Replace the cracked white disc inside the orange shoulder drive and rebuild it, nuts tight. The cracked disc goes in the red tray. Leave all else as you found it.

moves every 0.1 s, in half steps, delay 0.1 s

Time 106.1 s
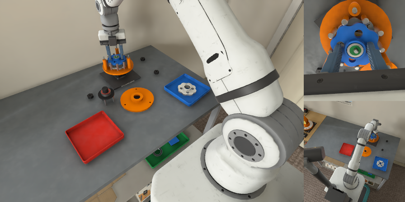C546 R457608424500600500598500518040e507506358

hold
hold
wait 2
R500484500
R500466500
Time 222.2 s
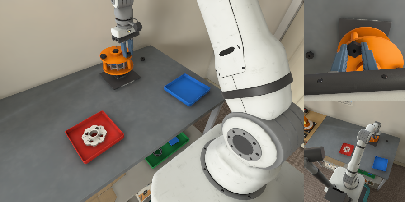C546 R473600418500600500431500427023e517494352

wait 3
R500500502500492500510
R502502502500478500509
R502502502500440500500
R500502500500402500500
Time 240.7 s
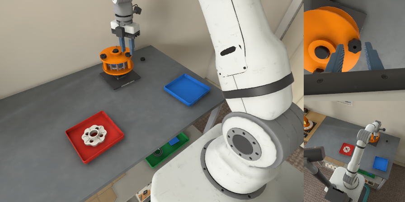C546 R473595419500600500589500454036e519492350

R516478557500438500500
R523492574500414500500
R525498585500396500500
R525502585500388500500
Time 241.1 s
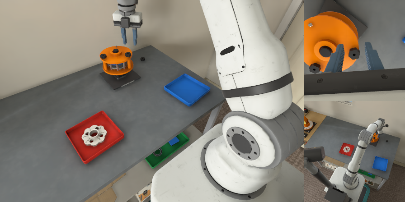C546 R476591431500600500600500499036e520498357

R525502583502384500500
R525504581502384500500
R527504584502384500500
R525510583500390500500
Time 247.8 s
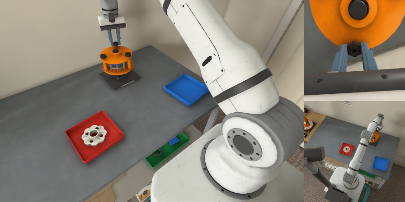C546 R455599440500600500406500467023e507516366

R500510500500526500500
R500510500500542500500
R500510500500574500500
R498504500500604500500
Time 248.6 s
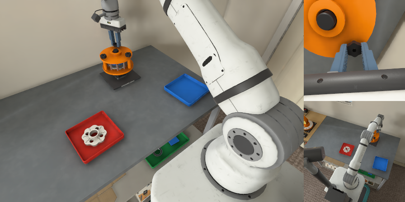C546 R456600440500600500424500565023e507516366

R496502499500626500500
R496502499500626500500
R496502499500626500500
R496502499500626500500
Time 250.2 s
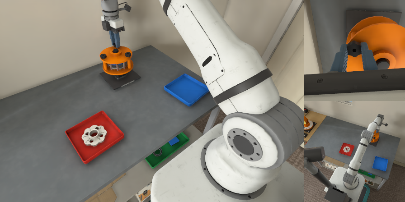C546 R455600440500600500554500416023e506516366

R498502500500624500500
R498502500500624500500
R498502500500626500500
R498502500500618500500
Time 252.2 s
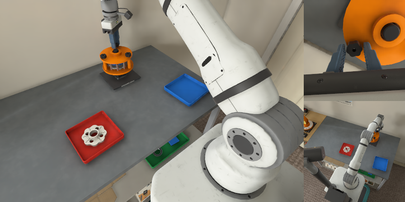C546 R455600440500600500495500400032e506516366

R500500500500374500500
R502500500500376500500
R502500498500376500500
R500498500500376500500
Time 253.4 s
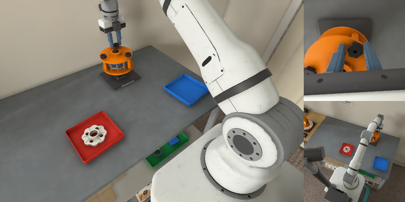C546 R455600440500600500557500582032e506516366

R500498500500374500500
R500498500500376500500
R500500500500376500500
R500500500500376500500
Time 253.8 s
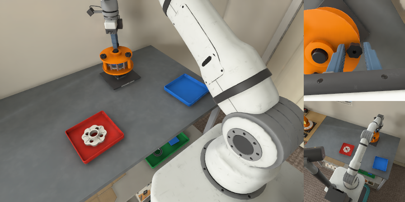C546 R455600440500600500475500597032e506516366

R500500500500374500500
R500498500502376500500
R500498500502384502468
R502500498500430500500
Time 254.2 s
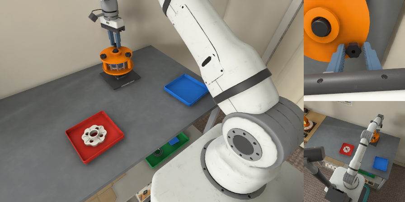C546 R455600440500600501410500544032e506516366

R502500500500488500500
R498500502500554500500
R498500502500598500500
R498500502500622500500
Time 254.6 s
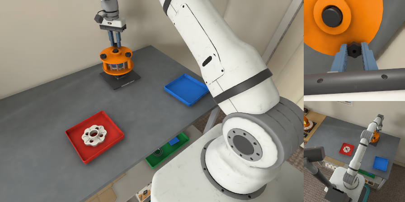C546 R456600440500600500407500538023e506516366

R498500502500628500500
R498500502500628500500
R498500500500628500500
R498500500500628500500
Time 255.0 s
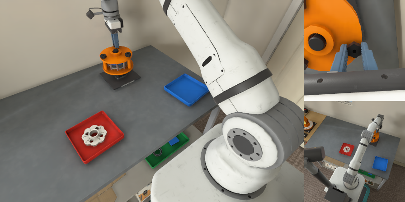C546 R455600440500600500476500597023e506516366

R498500500500628500500
R498500500500626500500
R498500500500626500500
R498500500500626500500
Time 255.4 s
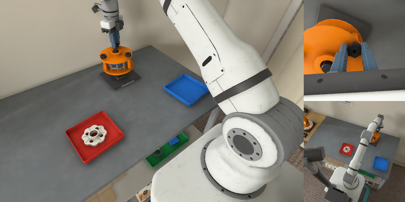C546 R455600440500600500559500581023e506516366

R498500498500626500500
R498500498500626500500
R498500498500626500500
R498500498500626500500
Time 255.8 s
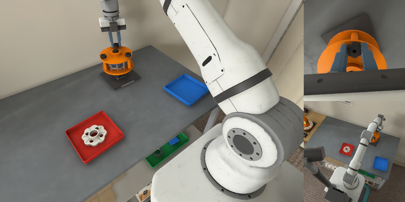C546 R456600440500600500600500508023e507516366

R497500497500628500500
R497500497500628500500
R497500497500626500500
R496500499500626500500
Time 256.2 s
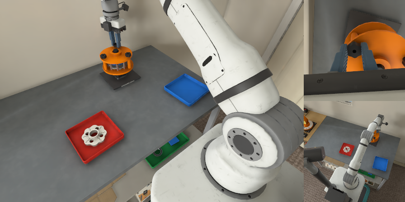C546 R456600440500600500571500429023e507516366

R496500499500626500500
R496500499500626500500
R496500499500626502500
R496500499500626502500
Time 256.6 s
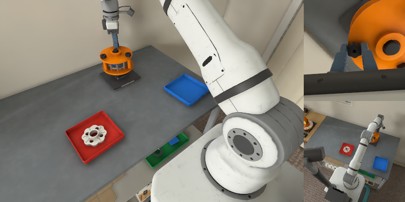C546 R456600440500600500504500400023e507516366

R496500499500618502510
R496500501500572500509
R496500501500514500500
R498500500500448502500
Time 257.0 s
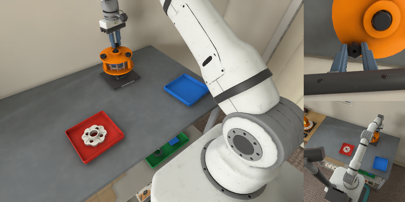C546 R456600440500600500436500423026e506516366

R500500498500402502500
R502498500500380500500
R500500500500376500500
R500500500500376500500
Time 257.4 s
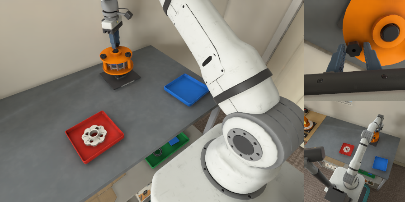C546 R455601440500600500484500401032e506516366

R500500500500376500500
R500500500500374500500
R500500500500374500500
R500498498500376500500
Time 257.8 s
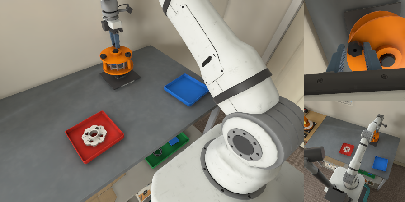C546 R455601440500600500573500431032e506516366

R500498498500376500500
R500500500500376500500
R500500500500374500500
R500500500500374500500
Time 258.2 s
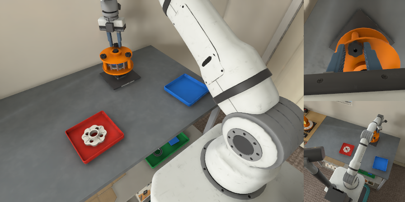C546 R455601440500600500600500499032e506516366

R500498498500376500500
R500500500500376500500
R502500500500376500500
R500500500500376500500
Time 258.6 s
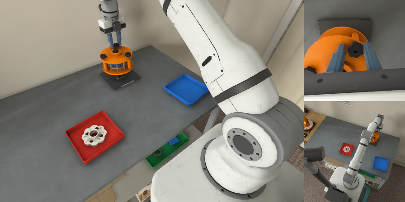C546 R455601440500600500557500582032e506516366

R500498500500376500500
R500498500500374500500
R500500500500374500500
R500500500500376500500
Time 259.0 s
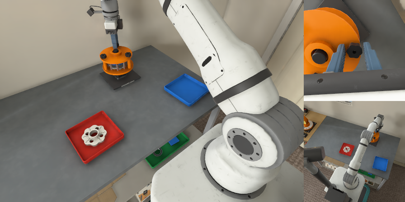C546 R455601440500600500486500599032e506516366

R500500500500376500500
R500498498502376500500
R500500498502382500500
R500498500500422500500
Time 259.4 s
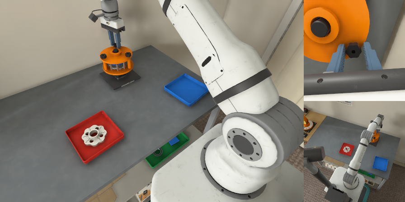C546 R455601440500600500416500554032e506516366

hold
hold
hold
hold
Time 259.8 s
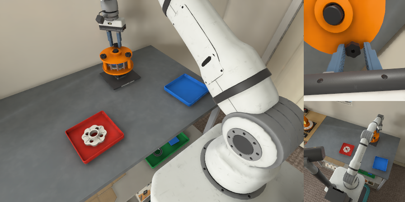C546 R455601440500600500403500522032e506517366

hold
R500500498500508500468
R500500498500522500500
R500500500500560500500
R500500500500596500500
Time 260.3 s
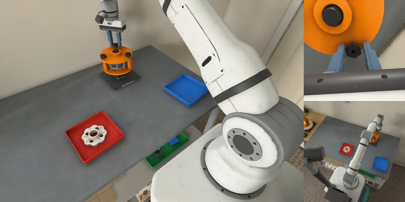C546 R456601439500600500405500532025e506516366

R498500502500620500500
R498500502500626500500
R500500502502626500500
R500500500500626500500
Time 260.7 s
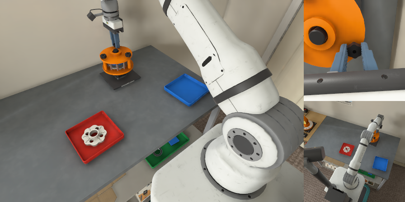C546 R455601440500600500457500591023e506516366

R500500500500626500500
R500500500500624500500
R500500500500624500500
R500500500500624500500
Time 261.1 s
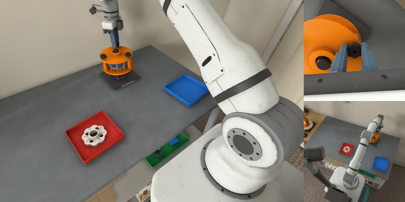C546 R455601440500600500531500595023e506516366

R498500498500626500500
R498500498500626500500
R498500498500624500500
R498500498500624500500
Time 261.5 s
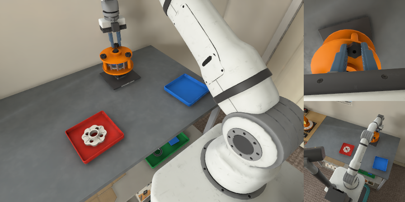C546 R456601440500600500596500528023e507516366

R498500498500624500500
R497500497500626500500
R497500497498624500500
R497500497498624500500
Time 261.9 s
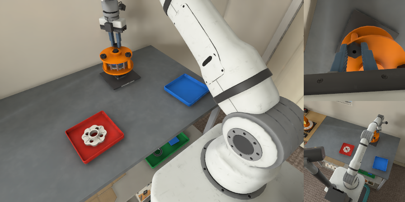C546 R456601440500600501584500445023e507516366

R497500497500624500500
R494500499500626500500
R494500499500626502500
R494500499500624502500
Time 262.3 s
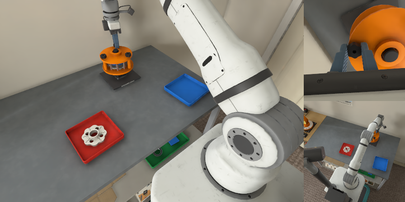C546 R456601440500600500513500401023e507516366

R494500499500624502500
R494500501500616500510
R496500501500570500509
R496500501500512502500
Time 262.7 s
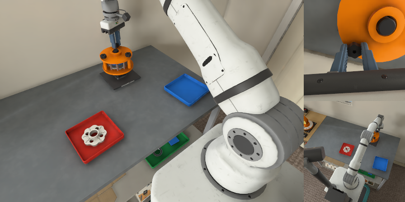C546 R455601440500600500437500422028e506517366

R500500500500446502500
R502498500500402500500
R500498500502380500500
R500500500500376500500
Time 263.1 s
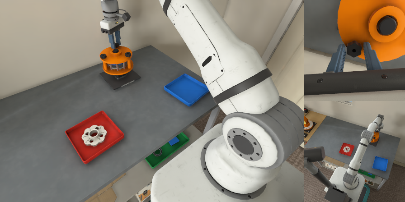C546 R455601440500600500474500404032e506516366

R500498498500374500500
R500500500500374500500
R500500500500376500500
R500500500500376500500
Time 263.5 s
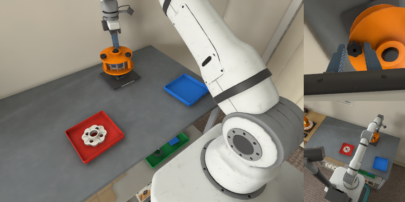C546 R455601440500600500547500412032e506516366

R500500500500376500500
R500500498500374500500
R500498498500376500500
R500498500500376500500
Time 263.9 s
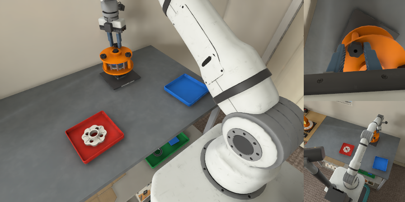C546 R455601440500600500599500489032e506516366

R500498500500376500500
R502500500500374500500
R502500500500374500500
R500500500500376500500
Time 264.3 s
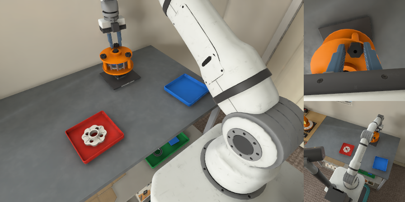C546 R455601440500600500573500568032e506516366

R500500500500376500500
R500500498500376500500
R500498498500374500500
R500498500502374500500
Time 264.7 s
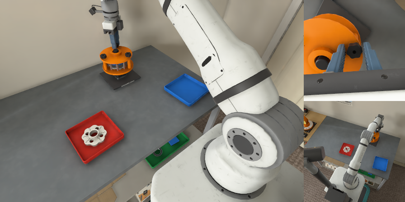C546 R455601440500600500507500600032e506517366

R500500500502376500500
R500500500500376500500
R500500500500376500500
R500500500500382500500
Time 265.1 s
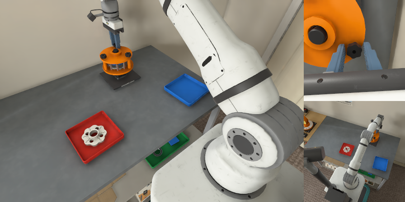C546 R455601440500600500422500562032e506517366

R500498498500424500500
R500498500500468500500
hold
hold
